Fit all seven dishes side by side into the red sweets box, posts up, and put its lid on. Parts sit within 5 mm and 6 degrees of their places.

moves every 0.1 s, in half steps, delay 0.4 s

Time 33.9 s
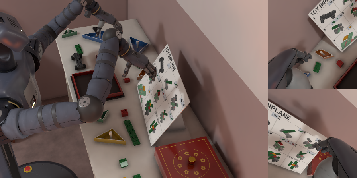C542 R509742544500600500600500500096t515488623i521606624m504606625r487607622l472604602e466717467 L471760645500600500400500500096t515512623i521394624m504394625r487393622l472396602e392767658

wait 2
Li501500500r500511501l500502501
Li502500500m501500500r500542494l502524507
Lm502500500r502564467l506554496
Li502500500r503552448l507562468
Lr502525456l504538454
Ll502512462
Lr500500495l500500484
Lr500499495l501500495
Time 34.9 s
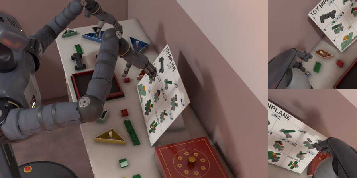C542 R509742544500600500600500500096t515488623i521606624m504606625r487607622l472604602e466717467 L471760645500600500400500500096t515512623i523395624m505394625r488449604l476436606e392767658

hold
Ri501500500r500489501l500498501
Ri502500500m501500500r500458494l502476507 Ll500500499
Rm502500500r502436467l506446496
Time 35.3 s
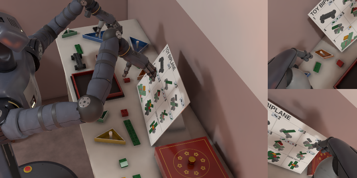C542 R509742544500600500600500500096t515488623i521606624m504606625r487607622l472604602e466717467 L471760645500600500400500500096t515512623i524395624m506394625r490461571l479461562e392767658

Rm502500500r503448447l507438468
Ri501500500r502475456l504462454
Rl502488462
Rl500500484
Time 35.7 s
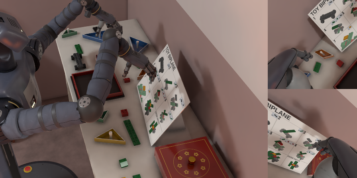C542 R509742544500600500600500500096t515488623i522605624m504606625r487591622l472598605e466717467 L471760645500600500400500500096t515512623i524395624m506394625r490460567l479461560e392767658

Rr500501495l501500495 Lt500499500i500501500m500501500
L503504506500498500500t500491501i500512501m500509500
L510512515500494500500t500489501i500515501m500512500
Rl500500499 L521526532500486500500t500485501i500513500m500512500
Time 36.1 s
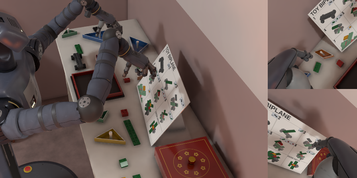C542 R509742544500600500600500500096t515488623i524605624m506606625r490539571l478539565e466717467 L471760645500600500400500500096t515512623i524395624m506394625r490460566l479461560e392767658

L531542551500480500500t500488500i500511500m500512500
L541552568500474500500t500488500i500512500m500512500
L547554578500470500500t500487500i500513500m500512500
L549554581501468498500t500487500i500512500m500512500
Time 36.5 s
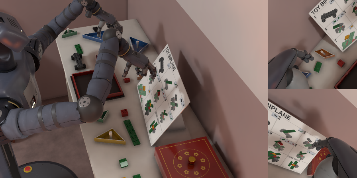C542 R509742544500600500600500500096t515488623i524605624m506606625r490540567l479539560e466717467 L473762647500600500400500497082t515503624i524408625m506403625r490460566l479461560e392768658

L551556582501468498500t500489500i500505500m500511500
L551556582503468499500t500498500i500504500m501505500
L551554582503466499500t500498500m501504500
L551554582501466498500
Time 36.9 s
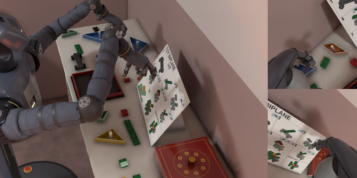C542 R509742544500600500600500500096t515488623i524605624m506606625r490540566l479539560e466717467 L482773662499600499403499477052t515487624i524422625m506418625r490460566l479461560e392768658

L550554584501466498500t501488498i499506499m500506498r500500498l500499498
L550556584501468498500t500497500i500502500m500502500r500500499l501500500
L553556583502468496500t501489498i499505499m499505499r500500498l500500498
L551554578502468496500t499504501i500497501m500498501r500500501l500500501
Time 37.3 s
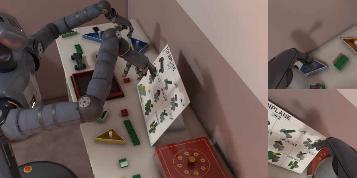C542 R509742544500600500600500500096t515488623i524605624m506606625r490540566l479539560e466717467 L493785680499600499411499454039t515481624i524427625m507426625r490460566l479461560e398764659

L546550570503470499500l500500501
L537542554503478499500
L525528534503486499500
L513514518503492499500
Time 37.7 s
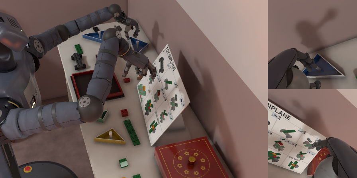C542 R509742544500600500600500500096t515488623i524605624m506606625r490540566l479539560e466717467 L503798698500600499425499434026t516473623i523432625m506431625r490460565l479461558e414768653

Lt500501500
L502498501
hold
hold
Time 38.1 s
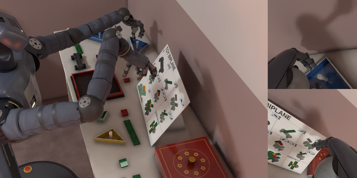C542 R509743544500600500600500500096t515488623i524605624m506606625r490540566l479539560e466717467 L510806708500600499435499424035t515478625i523428626m507428625r490460566l479461560e426766648

hold
L497508496t500494500i500506500m500505500
L497518494
L497526494i500507500m500505500
L497530496t500495500i500507500m500505500
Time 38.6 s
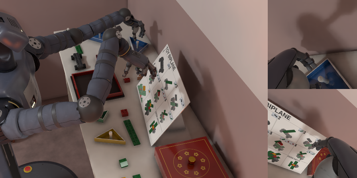C542 R509742544500600500600500500096t515488623i524605624m506606625r490540566l479539560e466717467 L511806709500600500435500424035t515479625i523428626m507428625r490460566l479461560e427766648

L498526499t500495500i500507500m500505500
L500518500i500507499m500505500
L500508500t500496500i500505499m500505500
Lt500495500m500505500
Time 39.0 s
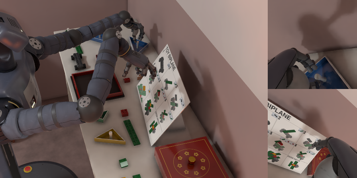C542 R509742544500600500600500500096t515488623i524605624m506606625r490540566l479539560e466717467 L510811708500600500435500424022t515472625i523436626m507434625r490460566l479461560e425769648

Lt500495500m500505500
L500500500t500496498m500501499
Lt501493497i499504498m500502498r500500498l500500498
Lt501491497i499506498r500500497l501500497
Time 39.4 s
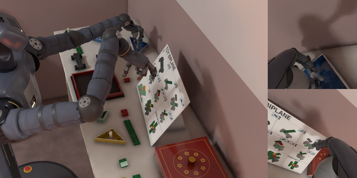C542 R509742544500600500600500500096t515488623i524605624m506606625r490540566l479539560e466717467 L510814708500600500435500424011t515468625i524442625m507440625r490460566l479461560e425770648

hold
Lm499503499r500500497l501499497
L498496499i499506498r500500497
L500490500t501491497l500500498
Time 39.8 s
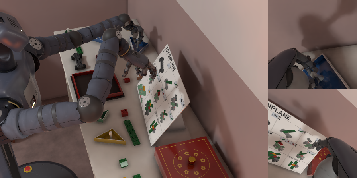C542 R509743544500600500600500500096t515488623i524605624m506606625r490540566l479539560e466717467 L510814708500600500435500424008t515466624i524443625m507442624r490460564l479461557e425770647

L500478500i499507498m500503499r500500497l500500498
L500460500t501490497l500500498
L498440499t501489497i498508498m500504499r500499497l500499498
L499424497m500505498l500499498
L497420485499504502500t502488496i498508497r500499498
